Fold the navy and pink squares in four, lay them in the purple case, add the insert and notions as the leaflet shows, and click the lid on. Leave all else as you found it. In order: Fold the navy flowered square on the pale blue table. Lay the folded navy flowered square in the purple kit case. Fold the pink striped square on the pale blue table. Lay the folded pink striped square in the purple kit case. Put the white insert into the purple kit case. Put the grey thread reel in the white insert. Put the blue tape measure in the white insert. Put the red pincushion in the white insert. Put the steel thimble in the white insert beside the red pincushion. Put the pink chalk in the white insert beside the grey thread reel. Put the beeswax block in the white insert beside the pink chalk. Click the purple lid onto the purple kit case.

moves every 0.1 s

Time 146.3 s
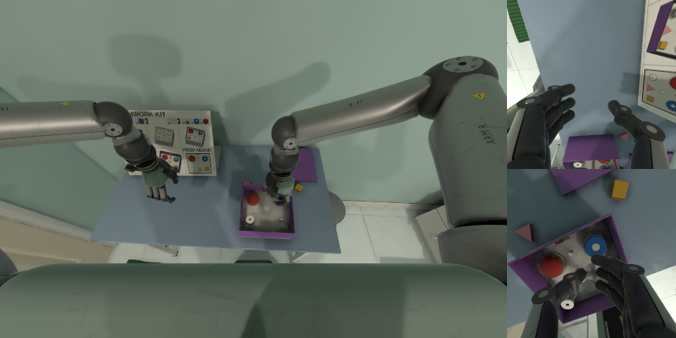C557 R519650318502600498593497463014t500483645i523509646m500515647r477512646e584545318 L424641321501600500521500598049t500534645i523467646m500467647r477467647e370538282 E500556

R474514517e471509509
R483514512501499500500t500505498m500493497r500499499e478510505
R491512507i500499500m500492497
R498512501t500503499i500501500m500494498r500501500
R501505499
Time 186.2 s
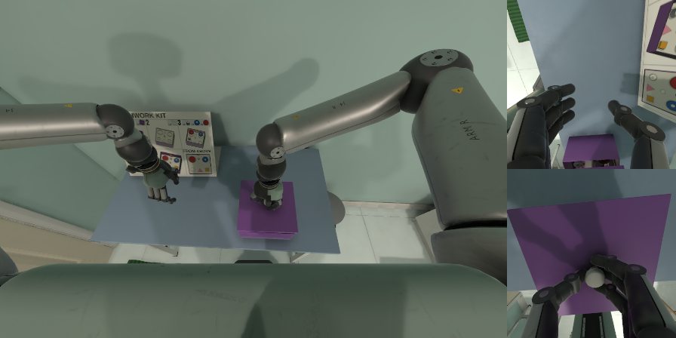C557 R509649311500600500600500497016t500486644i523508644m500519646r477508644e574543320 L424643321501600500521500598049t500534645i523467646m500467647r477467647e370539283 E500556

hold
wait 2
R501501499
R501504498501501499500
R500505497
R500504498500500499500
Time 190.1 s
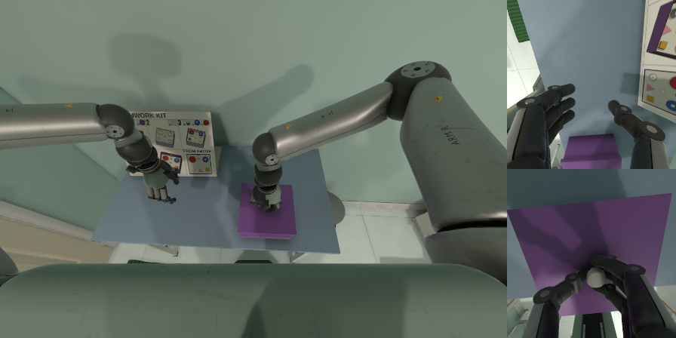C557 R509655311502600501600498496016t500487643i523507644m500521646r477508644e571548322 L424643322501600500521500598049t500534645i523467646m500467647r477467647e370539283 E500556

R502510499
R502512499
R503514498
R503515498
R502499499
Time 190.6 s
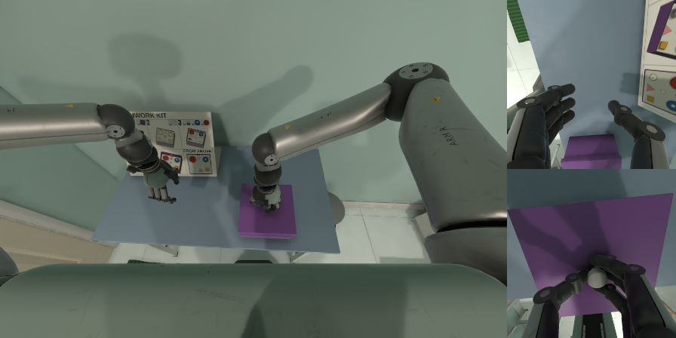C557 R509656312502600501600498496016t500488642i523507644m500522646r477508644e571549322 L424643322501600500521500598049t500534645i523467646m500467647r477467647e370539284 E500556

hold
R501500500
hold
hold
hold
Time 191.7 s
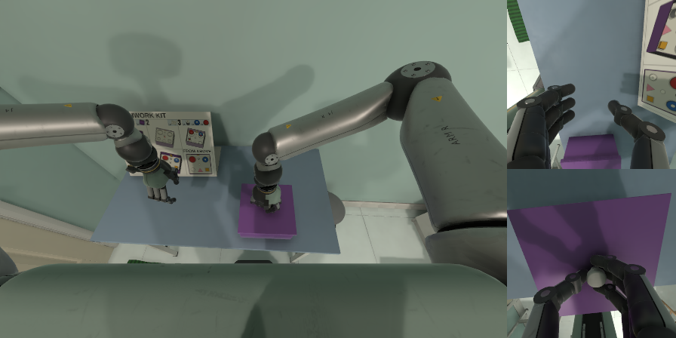C557 R509655311502600500600498496016t500487643i523507644m500521647r477507644e571548321 L424643321501600500521500598049t500534645i523467646m500467647r477467647e370539283 E500556

hold
hold
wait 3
R501498499500501500500t500508496m500491498
R501498499500502500500t500502499m500497500
Rt500499500m500501500
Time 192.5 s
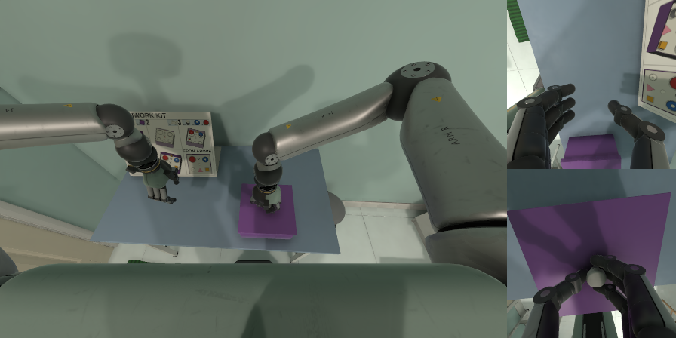C557 R509655311502600500600498495016t500487644i523507644m500521647r477507644e571548321 L424643321501600500521500598049t500534645i523467646m500467647r477467647e370539283 E500556

Ri500501500r500501500
Rt500499500i500502500m500501500r500502500
Rm500501500
Rt500497499i500504500m500503499r500504500
Rt500491500i500511501m500507499r500510501
Rt500488501i500514502m500510499r500514502
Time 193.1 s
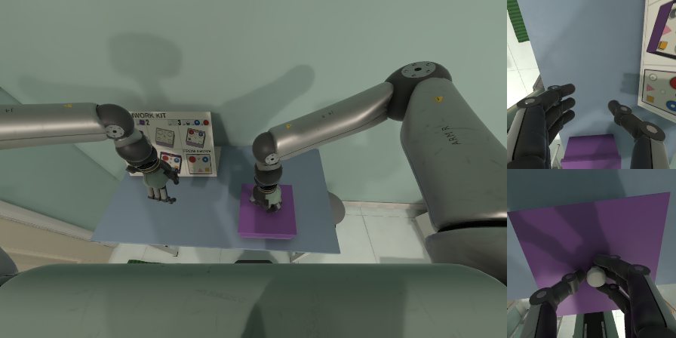C557 R509655311502600500600498494029t500481644i523515644m500527647r477515644e571548321 L424643321501600500521500598049t500534645i523467646m500467647r477467647e370539283 E500556

Ri500513502r500513502
Rm500502500
R501492499i500505501r500505501
R501477499t500494500i500506501m500502500r500506501
R504465499t500491500i500509500m500506500r500509500
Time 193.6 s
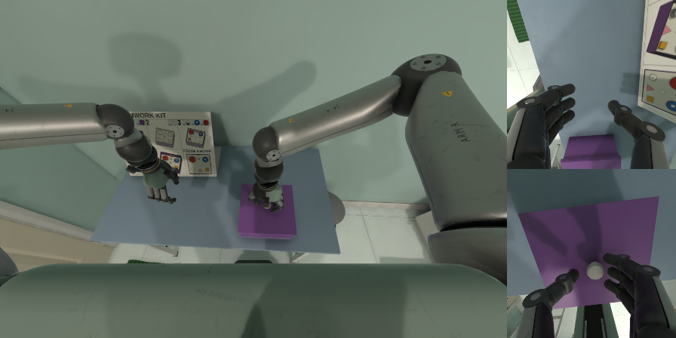C557 R509648311502600500600498494044t500471645i523527646m500533646r477527646e572545321 L424643321501600500521500598049t500534645i523467646m500467647r477467647e370539283 E500556

R512461498t500489500i500511500m500509500r500511500e514466493
R525467498t500488500i500512500m500511500r500512500e525462489
R541479499t500489500i500511500m500510500r500511500e540476485
R553489499m500506500e553488480
R557496498m500502500e556495476
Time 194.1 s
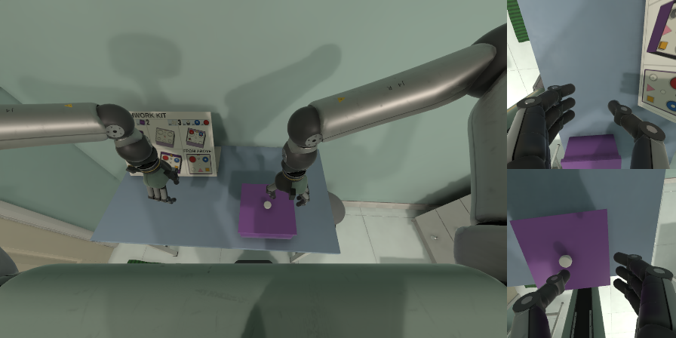C557 R528636311502600501600498495070t500457645i523542646m500545647r477542646e589531314 L424643322501600500521500598049t500534645i523467646m500467647r477467647e370539283 E500556

R557497498m500499500e555499472
R556497498m500498500e553501468
R553497498499500500500e551502464
R548497498e544503464
R537498498
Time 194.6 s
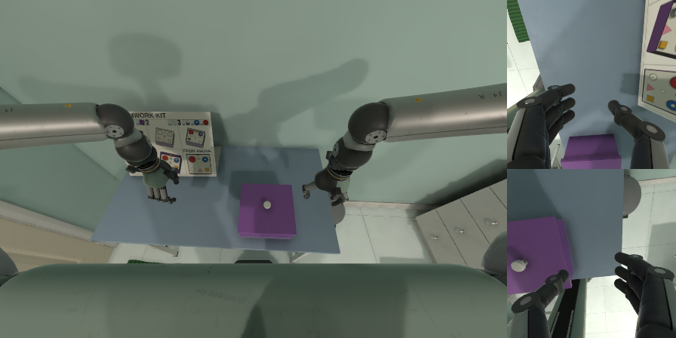C557 R554635312501600500600499495070t500456645i523543646m500544647r477543646e617531296 L424642322501600500521500598049t500534645i523467646m500467647r477467647e369539283 E500556

R519499499
hold
hold
hold
hold
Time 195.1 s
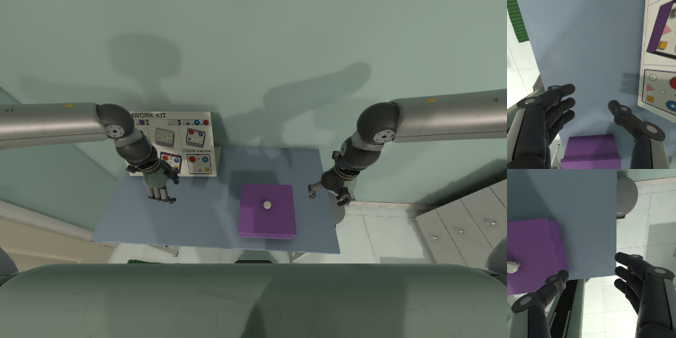C557 R559635312502600500600498495070t500456645i523543646m500543647r477543646e621532292 L424643322501600500521500598049t500534645i523467646m500467647r477467647e370539283 E500556

hold
hold
hold
hold
hold
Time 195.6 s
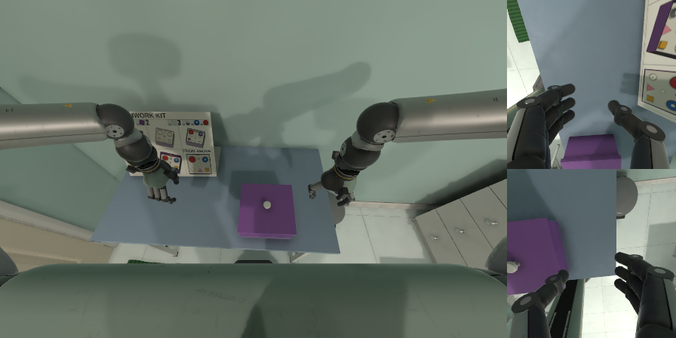C557 R559635312502600500600498495070t500456645i523543646m500543647r477543646e621532293 L424643322501600500521500598049t500534645i523467646m500467647r477467647e369539283 E500556

hold
hold
hold
hold
hold
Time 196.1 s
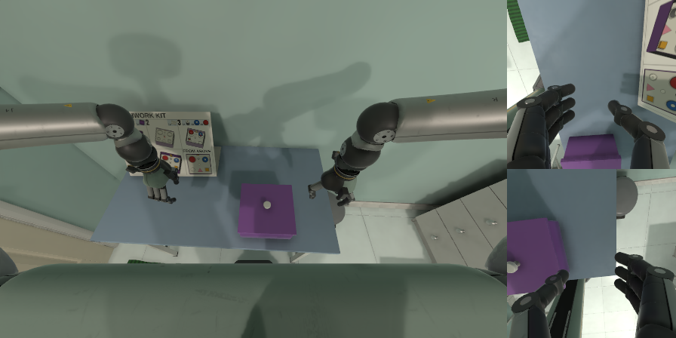C557 R559635312502600500600498495070t500456645i523543646m500543647r477543646e621532293 L424643322501600500521500598049t500534645i523467646m500467647r477467647e369539283 E500556

done
